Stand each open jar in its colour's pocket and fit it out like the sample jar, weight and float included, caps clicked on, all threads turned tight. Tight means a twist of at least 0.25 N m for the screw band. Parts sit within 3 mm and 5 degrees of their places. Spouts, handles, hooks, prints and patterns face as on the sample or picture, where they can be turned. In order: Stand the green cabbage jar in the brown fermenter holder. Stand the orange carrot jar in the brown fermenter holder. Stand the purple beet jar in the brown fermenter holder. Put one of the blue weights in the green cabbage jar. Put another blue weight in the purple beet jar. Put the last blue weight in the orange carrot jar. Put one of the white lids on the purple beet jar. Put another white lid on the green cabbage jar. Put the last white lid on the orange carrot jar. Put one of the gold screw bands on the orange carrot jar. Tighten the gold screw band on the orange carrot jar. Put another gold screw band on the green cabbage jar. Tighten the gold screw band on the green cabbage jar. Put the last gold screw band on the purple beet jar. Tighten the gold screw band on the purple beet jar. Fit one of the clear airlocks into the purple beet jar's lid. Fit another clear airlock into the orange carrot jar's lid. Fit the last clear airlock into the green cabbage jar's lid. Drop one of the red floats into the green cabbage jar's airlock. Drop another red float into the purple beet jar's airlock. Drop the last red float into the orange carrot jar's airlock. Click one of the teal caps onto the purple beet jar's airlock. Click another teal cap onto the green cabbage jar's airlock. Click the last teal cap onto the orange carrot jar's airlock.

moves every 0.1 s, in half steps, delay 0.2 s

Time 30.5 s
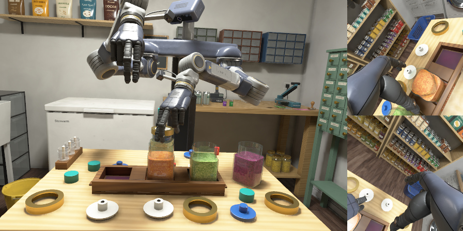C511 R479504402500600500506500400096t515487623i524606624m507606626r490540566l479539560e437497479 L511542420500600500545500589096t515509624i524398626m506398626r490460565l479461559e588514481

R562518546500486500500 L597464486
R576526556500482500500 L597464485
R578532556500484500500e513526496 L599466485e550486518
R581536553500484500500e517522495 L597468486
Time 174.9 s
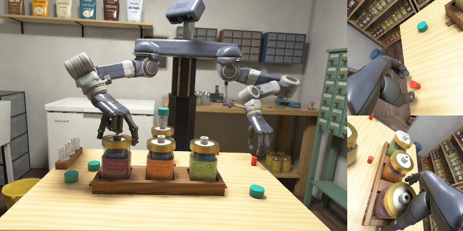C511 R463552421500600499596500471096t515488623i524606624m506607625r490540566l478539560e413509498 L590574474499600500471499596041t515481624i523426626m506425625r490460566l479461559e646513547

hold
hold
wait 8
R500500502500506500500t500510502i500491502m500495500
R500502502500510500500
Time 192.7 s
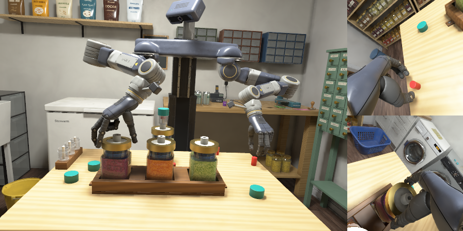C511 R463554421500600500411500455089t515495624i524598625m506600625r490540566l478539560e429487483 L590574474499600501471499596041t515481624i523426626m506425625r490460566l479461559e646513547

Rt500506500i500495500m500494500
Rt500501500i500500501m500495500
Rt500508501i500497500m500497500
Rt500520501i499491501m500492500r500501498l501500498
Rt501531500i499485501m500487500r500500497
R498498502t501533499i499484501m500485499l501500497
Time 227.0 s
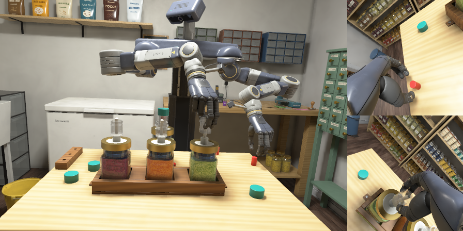C511 R531538425500600498531498405026t516525624i524567625m504566625r489543556l478542551e447496475 L590574474499600500471499596041t515481624i523426626m506425625r490460566l479461559e646513547

R496534501
R496536501
R496534501
R495530503
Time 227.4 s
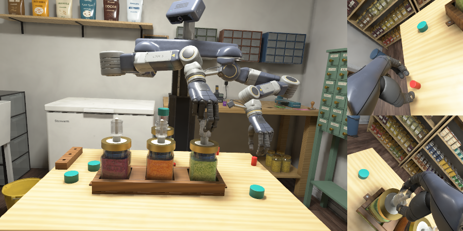C511 R531541425500600497531497405026t516525624i524567625m504566625r489543556l478542551e446497475 L590574475499600500471499596041t515481624i523426626m506425625r490460566l479461559e646513547

hold
hold
Rt503541482
hold
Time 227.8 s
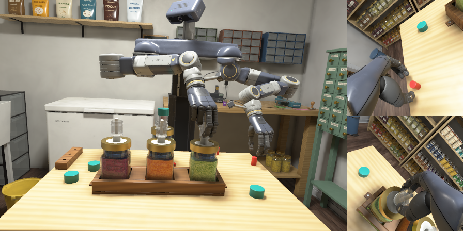C511 R530544425500600498531498405026t517525624i525567625m504566624r489543556l478542551e446498475 L590574474499600500471499596041t515481624i523426626m506425625r490460566l479461559e646513547

Rt501532488i497483495m501485494 L498502500t500496500i500505500m500505500
R497506504t500511497i499494498m501495498 L496516499500498498500t500495500i500506500
R497502504t500499500i500501500m500501500 L496528497498494498500t500495500i500506500m500505500
Rt500498500i500502500m500502500 L496530497498496498500t500496500i500506500m500505500
R497500504t500497500i500503500m499503500 L496524501t500496500i500506500m500505500
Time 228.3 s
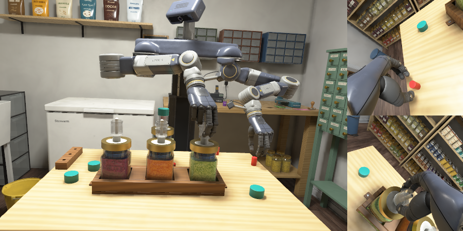C511 R530544425500600498531498405028t517524624i525568625m504567624r489543556l478542551e446498475 L590576474499600500470499595032t515477624i523431626m506430625r490460566l479461559e646516546

R497496504t500497500i500504500m500503500 L498512502t500496500i500506500m500505500
R497486504t499489500i499512500m501512500r500498504l500499504 L500502502t500496500i500506500m500505500
R500468502r500499504l500499503 Lt500495500i500506500m500505500
R500450502t499493500i499507500m502508500r500498507l501498506 Lt500495500i500506500m500506500
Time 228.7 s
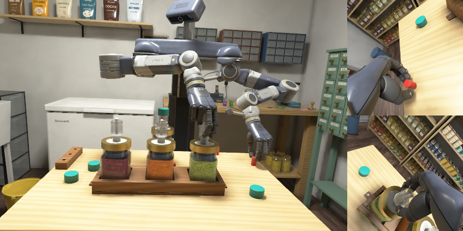C511 R530544425500600499531499405036t517521624i525572625m504571625r489543556l478542551e446498475 L590581474500600500469500595021t515473624i523438626m506436626r490460566l479461559e645519545

R498440502l501499503e506468499 Lt499500500i500501500m500506500
R495440507500498500500r500500503l500500503e500464502 L498500502i500501499m500506500
R479448531500486500500r500500502l500500502 Lt500494499i500505499m500501499
R459460558500472500500t500501500r500500502 Lt501488497i499507498m500501498r500500499l500500499
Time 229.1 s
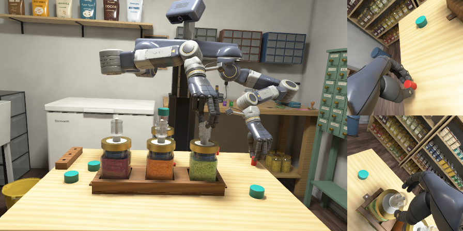C511 R530533425500600498531499405054t515512624i524581625m506581625r490540563l478539557e446491475 L590581474500600500469500595016t515472625i524441626m506442626r490460566l479461559e645519546

R445472570500466500500 Lt501487497m500501498r500500497l500500497
R442480576502464500500r500500502l501500501e426506537 Lt502489497m500503498
R446484577502464500500 Lr500500497l501500497
R448484577502464500500 Li499507498r500500497
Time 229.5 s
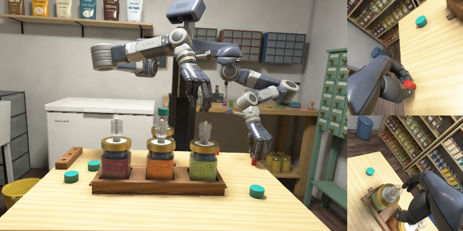C511 R520525440500600498553499415054t515512624i524581625m506581625r490540565l478539559e431491482 L589581474500600500469500595013t514470624i524442626m506441625r490460563l479461557e645519545

R446486577502464500500 Ll500499498
R446488577502466500500e438524551 Lm500504499r500500497l500500498
R446490577502466500500e444528552
R446492579502464500500e451532553 Lr500499497l500499498
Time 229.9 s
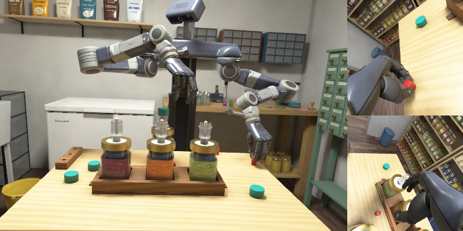C511 R510522454500600498572499430054t515512624i524581625m506581625r490541566l479539559e417496492 L589581474500600500469500595013t514470624i525442626m506441625r491460560l479460554e645519545

R446494579502464500500e457536554 Lt503489497i498508497m499505498l500499498
R446494575502464500500e461536555 Lr499499498
R451498567502466500500 Lr499499499l500499499
R461500557502466500500
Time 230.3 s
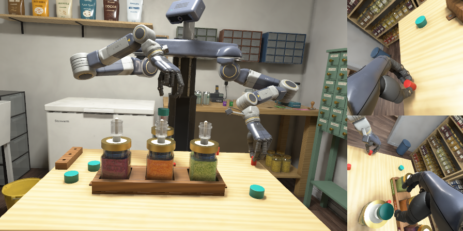C511 R497520473500600499589499454054t515512624i524581625m506581625r490541566l479539559e406503505 L589581474500600500469500595013t515470624i525443626m506442625r490459557l479459552e645519545

R471506542504468501500
R481510530504472501500 Lr500498499
R490506515502482500500
hold
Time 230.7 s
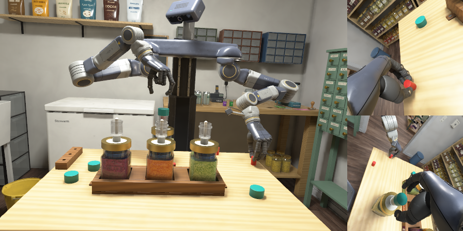C511 R490521482500600500597500474054t515512624i524581625m506581625r490541566l479539559e404511511 L589581474500600500469500595013t515470624i525442626m506442625r490458557l478458551e645519545

hold
hold
hold
hold
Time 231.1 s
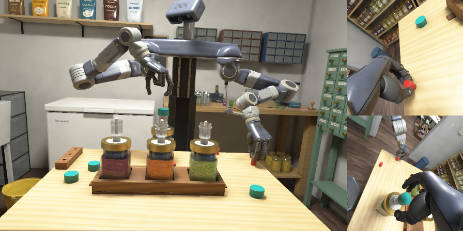C511 R489522483500600500598500479054t515512624i524581625m506581625r490541566l479539559e404512511 L589581474500600500469500595013t515470624i525442626m506442625r490457556l478458551e645519545

R502500502
hold
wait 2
Rt500505500i500495500m500496500 L500488502
L498474500
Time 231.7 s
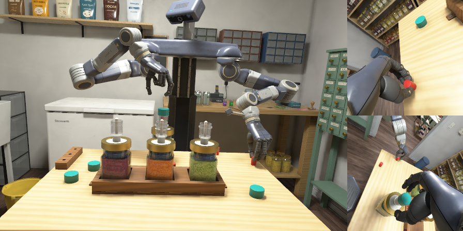C511 R490522483500600500598500479054t515512624i524581625m506581625r490541566l479539559e404512511 L589581474500600500469500595013t515470624i525442626m506442625r490457556l478458551e645519545

Rt500505500i500495500m500496500 L489464492500504500500e503478478
Rt499500500i500499500m500500501 L476458482500508500500e500476460
Rt500505500i500498500m500498500r500500499l500500499 L460446468500512500500e494476436
Rt500502500i500498500m500498500r501500500l500500501 L448436458500514500500e486476419
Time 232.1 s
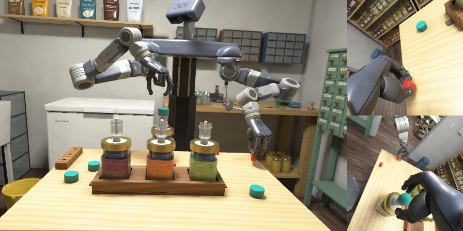C511 R490522483500600500598500479044t515517624i524576625m506577625r490541566l479539559e404511511 L586572471500600500473500596013t516470624i525443626m506442625r490457556l478458551e645515541

Rt500502500l501500500 L440432452500516500500e481474414
Rt500506499i500496499m500496499r500500498l501500499 L440432452500516500500i498508497e473470415
Rt500501500i500499500m500499500r499500500l500499500 L440434452500516500500e470470421
Rt500499500i500501500l500500501 L439436452498516500500e465466424
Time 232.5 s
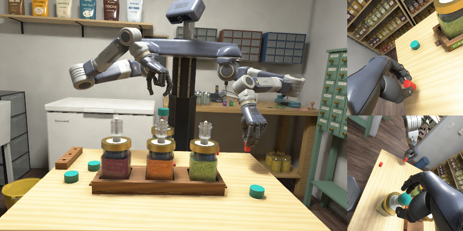C511 R490522483500600500598500479038t515521624i524574625m506574625r490541566l479539559e404511511 L575559461500600500483500599013t516470624i525443626m506442625r490457556l478458551e641509523

Rr500500501l500500501 L439438450498516500500t501488497e459466427
L439438450500516500500e456468433
L439438450500516502500e456466441
L439440450500514502500
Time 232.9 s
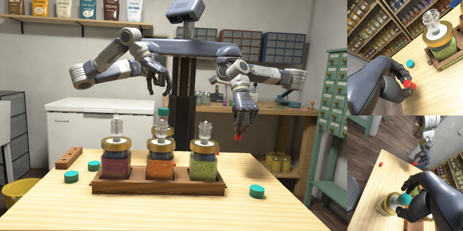C511 R490522483500600500598500479039t515520624i524574625m506574625r490540566l479539560e404511511 L561545450501600500495500600013t515470624i525443626m506442625r490457556l478458551e632501507

L437440450498514500500
L437442448498516500500
L435444448500516502500
L437448448500516502500t501490498i498506498m501504498e440472458
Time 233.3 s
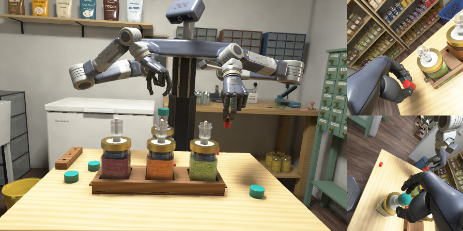C511 R490522483500600500598500479039t515520624i524574625m506574625r490540566l479539560e404511511 L545531437500600500509500600012t515470624i525444626m505442625r490457556l478458551e621494494

L442458453498514500500e443474465
L449470460498510500500e450484472
L464490472498508502500t501488497i498507498
L478504483498506502500
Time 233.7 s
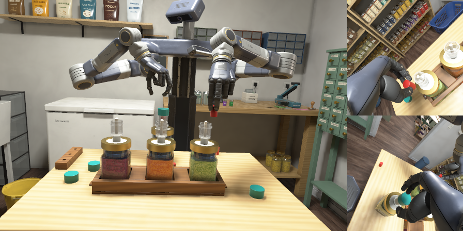C511 R489522483500600500598500479039t515520624i524574625m506574625r490540566l479539560e404511511 L533523427500600501517499598013t515470625i524443626m507441625r490457556l478458551e608489486

L491508493m500505498
L500502498
hold
Lt502488497
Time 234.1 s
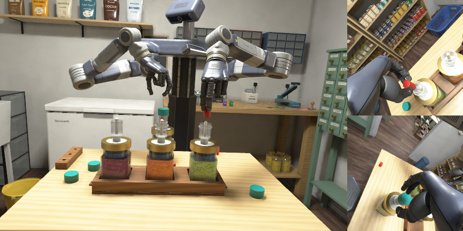C511 R490522483500600500598500479039t515520624i524574625m506574625r490540566l479539560e404511511 L530524424500600500520500598013t515470625i524443626m507441625r490457556l478458551e605490485

L501500504
L501510504
L501520504
L502524502
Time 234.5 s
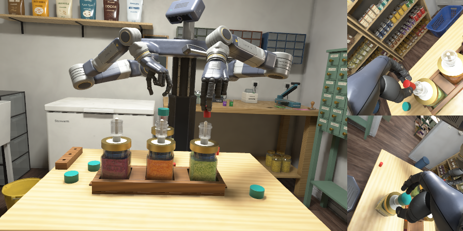C511 R489522483500600500598500479039t515520624i524574625m506574625r490540566l479539560e404511511 L530525425500600500520500598013t516470625i524443626m507441625r490457556l478458551e605491485

L502524502
L502524502
L502522502
L502516502
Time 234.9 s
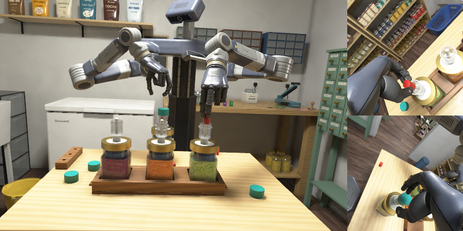C511 R490522483500600500598500479039t515520624i524574625m506574625r490540566l479539560e404511511 L530531425500600500520500598013t516470625i524443626m507441625r490457556l478458551e606494485

L502512502
Le500500500
hold
hold
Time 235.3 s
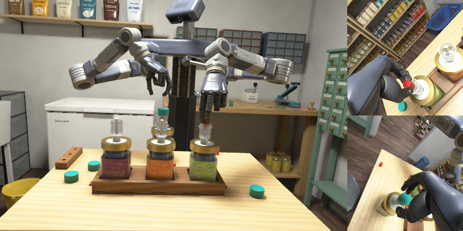C511 R490522483500600500598500479039t515520624i524574625m506574625r490540566l479539560e404511511 L530534425500600500520500598013t516470625i524443626m507441625r490457556l478458551e606495485

hold
R523506508 Lt501494499i499504499m500503499
R547518513 Lt500499500i500501500m500501500
R566534518e522494463 Lt500501500i500499500m500498500
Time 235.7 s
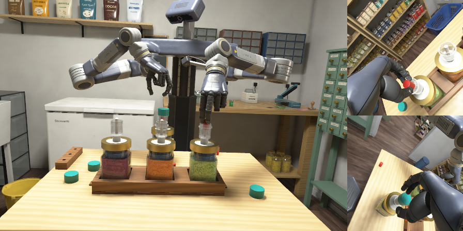C511 R491522483500600500598500479039t515520624i524574625m506574625r490540566l479539560e405511510 L530534425500600500520500598013t516470625i524443626m507441625r490457556l478458551e606495485

R580548522 L504496503t500502500i500497500m500497500
R585556523 Lt500503500i500496500m500496500
R585558523498500500500 L502494502t500507499i499489499m500492499r500501502l500501501
R583560525 L500484502t500511499i499485499m500487500r500500504l500502504
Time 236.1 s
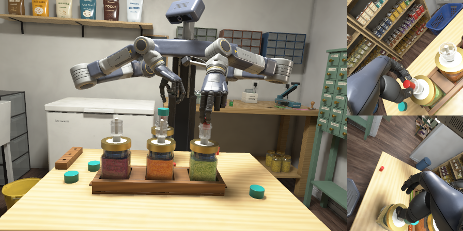C511 R510534488500600501598501480039t515520624i524574625m506574625r490540566l479539560e411511500 L531533425500600500520500598021t515474625i525439626m507437626r490457556l478458551e607495485

R582560523e561510447 L508474503t500507499r500501504l500501503
R582562523 L542480506500492500500t500503500i500494500r500503504l501501505e526490514
R582562523 L582494506500482500500r500502504l501501504e548492528
R582564523 L600510507500478500500t500499500r500501505l501501504
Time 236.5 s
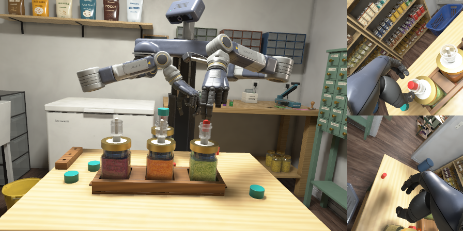C511 R525546492499600500598501480039t515520624i524574625m506574625r490540566l479539560e425513488 L534530425500600500518500598041t515482624i524426625m507426626r490459561l478460555e609493487

R582564523 L600524507500478500500l500500502
R580564522 L586530507500480500500
R576564522 L568530506502484500500r500500501l500500501e538516530
R564560518 L546528505500488498500e525508520
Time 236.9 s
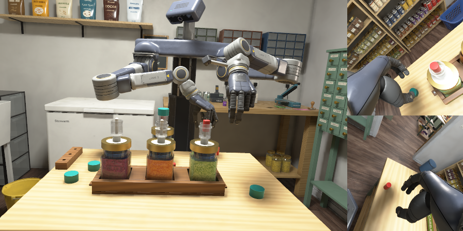C511 R543560496499600500598501480039t515520624i524574625m506574625r490540566l479539560e443521480 L555534426500600500501500600041t515481624i524425626m507425626r490460565l478461559e621496495

R552552514 L528524504500492498500
R537540512 L512514504
R521530507 L502504502
R510516503
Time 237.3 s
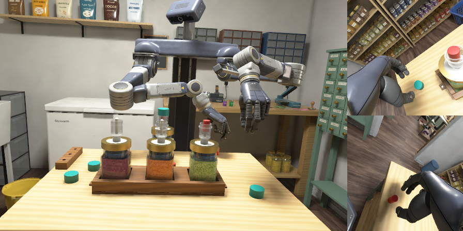C511 R556573499499600500598501480039t515520624i524574625m506574625r490540566l479539560e456527479 L563539426500600500495500600041t515481624i524425626m507425626r490460566l479461560e625498499

hold
hold
hold
hold
hold
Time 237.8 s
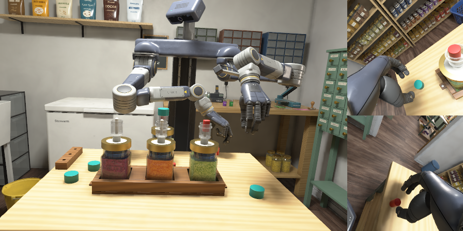C511 R557574500500600500598500479039t515520624i524574625m506574625r490540566l479539560e457529480 L563539426500600500495500600041t515481624i524425626m507425626r490460566l479461560e625498499

L498498502
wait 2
R496516501t500504500i500497500m500497500
R494532501i500496500m500496500e491510509
R496532501t500504500i500496500m500496500e491510507
R497524504t500503500i500496500m500496500e495510505
R497514504t500503500i500496500m500496500
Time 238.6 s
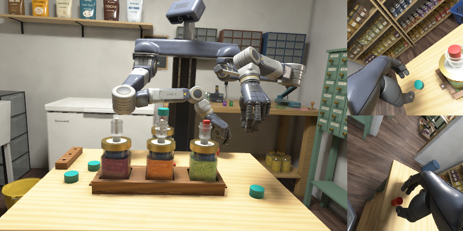C511 R556578499500600500598500479033t515523624i524571625m506571625r490540566l479539560e456531481 L563539426500600500495500600041t515481624i524425626m507425626r490460566l479461560e625498498

Ri500496500m500496500 L498498502
Rt500503500i500496500m500496500
Rt500503500i500496500m500496500
Rt499503500i500496500m500496500
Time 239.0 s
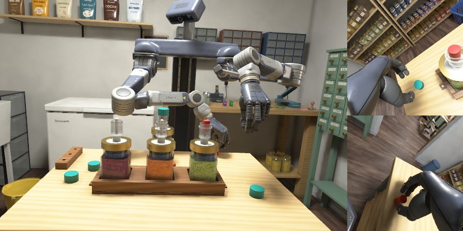C511 R556581500500600500598500479025t515526624i524566625m506566625r490540566l479539560e455532481 L563539426500600500495500600041t515481624i524425626m507425626r490460566l479461560e625498498

Rt499503500i500496500m500496500
Rt500503500i500496500m500496500
Rt500504500i500496500m500496500
Rt500499500i500496500m500501500
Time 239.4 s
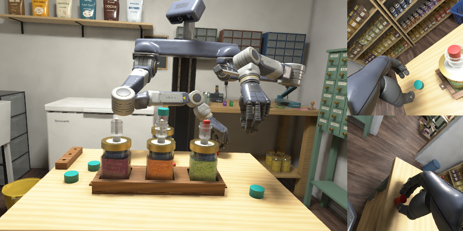C511 R556581500500600500598500479017t515529624i524562625m506561625r490540566l479539560e455532481 L563539426500600500495500600041t515481624i524425626m507425626r490460566l479461560e625498498

Rt500502500i500499500m500499500
Rt501507498i499499499m500497498r500500499l500500499
Rt501512497i499497498m500495498r500500497l501500497
Rt501508498i499497499m500497499
